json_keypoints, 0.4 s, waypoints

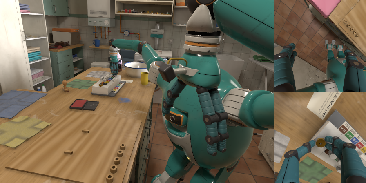R 124 -815 81, 0 0 -100, -9 100 0, 26, tips 0 -22 146, 12 21 147, -12 21 147. L 369 296 292, 0 0 -100, 0 -100 0, 126, tips 0 75 145, 12 -74 147, -12 -74 147. Base. Camera 616 531 485, -44 -82 -36, -89 45 5
{"right": {"points": [124.6, -814.8, 201.1, 126.4, -837.7, 81.1, 122.5, -791.9, 81.1], "thumb": [0.0, -22.2, 145.8], "index": [11.5, 20.7, 146.6], "middle": [-11.5, 20.9, 146.6]}, "left": {"points": [369.2, 295.8, 411.9, 369.7, 222.5, 292.1, 369.3, 368.6, 291.7], "thumb": [0.0, 75.1, 145.5], "index": [11.5, -74.1, 146.5], "middle": [-11.5, -74.1, 146.5]}, "base": [0.0, 0.0, 0.000]}

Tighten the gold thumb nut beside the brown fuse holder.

{"right": {"points": [125.1, -814.9, 201.3, 126.2, -832.9, 81.4, 123.1, -797.2, 81.3], "thumb": [0.0, -16.2, 145.9], "index": [11.5, 15.7, 146.6], "middle": [-11.5, 16.4, 146.7]}, "left": {"points": [369.4, 295.7, 411.9, 369.7, 222.4, 292.1, 369.3, 368.5, 291.8]}, "base": [-0.3, -0.1, 0.000]}
